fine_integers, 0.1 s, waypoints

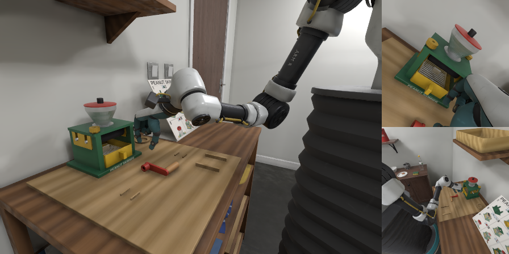R 404 -449 97, 7 -18 -98, 41 -89 19, 21, tips 15 22 124, 15 72 125, 7 43 74, -10 40 66, -22 39 59. Base. Camera 572 45 303, -53 -79 -29, -83 55 2
40378,-44897,9732,28807,6352,498,2057,1491,2183,12404,1468,7170,12533,671,4311,7404,-999,4005,6595,-2157,3922,5913,0,0,0

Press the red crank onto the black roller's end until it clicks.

41128,-43061,8315,29796,6506,291,2049,1471,2111,12381,1458,7181,12530,667,4310,7413,-1001,4009,6611,-2131,3921,5872,20,1,2
